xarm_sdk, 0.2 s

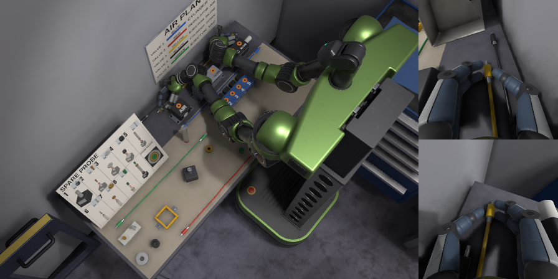R 667 -278 17, 5 -87 -50, -92 -23 32, 17, tips 0 -16 144, 12 18 147, -12 18 147. L 659 223 19, -4 86 -50, 94 -15 -32, 15, tips 0 16 145, 12 -16 147, -12 -16 147. Base. Camera -107 697 1862, 25 -25 -94, -75 -66 -2
right.set_servo_cartesian([666.6, -278.2, 17.4, 147.6, -53.9, -48.8])
right.set_gripper_position(113)
right.move_thumb(0.0, -16.0, 144.4)
right.move_index(11.5, 17.9, 146.6)
right.move_middle(-11.5, 18.0, 146.6)
left.set_servo_cartesian([658.7, 222.6, 19.1, -147.4, -53.5, 54.0])
left.set_gripper_position(102)
left.move_thumb(0.0, 16.0, 144.7)
left.move_index(11.5, -16.3, 146.8)
left.move_middle(-11.5, -16.3, 146.8)
base.move(0.0, 0.0, 0.0)

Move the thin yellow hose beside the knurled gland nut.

right.set_servo_cartesian([666.3, -277.5, 14.3, 147.5, -53.5, -48.5])
right.set_gripper_position(146)
right.move_thumb(0.0, -20.8, 146.0)
right.move_index(11.5, 17.7, 146.5)
right.move_middle(-11.5, 17.7, 146.5)
left.set_servo_cartesian([657.6, 222.2, 15.8, -146.9, -53.1, 53.5])
left.set_gripper_position(122)
left.move_thumb(0.0, 18.4, 145.3)
left.move_index(11.5, -16.6, 146.9)
left.move_middle(-11.5, -16.6, 146.9)
base.move(0.1, 0.0, 0.0)
